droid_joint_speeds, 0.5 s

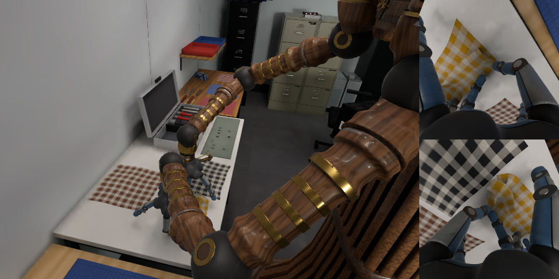R joints 37 60 -111 97 57 -75 -20, 579 -78 867, 0 1 -100, 1 100 1, 0, tips 0 -9 180, 118 0 176, 0 9 180, -116 0 177. L joints 40 51 -104 95 49 -83 -28, 585 89 854, 0 1 -100, 1 100 1, 30, tips 0 25 179, 146 0 158, 0 -25 179, -146 0 157. Torso joints 534. Base. Camera 363 699 1640, 14 -84 -53, -98 -20 6

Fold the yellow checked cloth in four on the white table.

[0.00, 0.00, 0.00, 0.00, 0.00, 0.00, 0.00, 1.00, 0.000, 0.000, 0.000, 0.000, 0.000, 0.000, 0.000, 0.000, 0.000, 0.000, 0.000, 0.000, -0.02, -0.02, 0.00, -0.05, -0.01, 0.03, -0.02, 0.84, 0.000, 0.000, 0.000, 0.000, 0.000, 0.000, 0.000, 0.000, 0.000, 0.000, 0.000, 0.000, 0.000, 0.000, 0.000, 0.000]
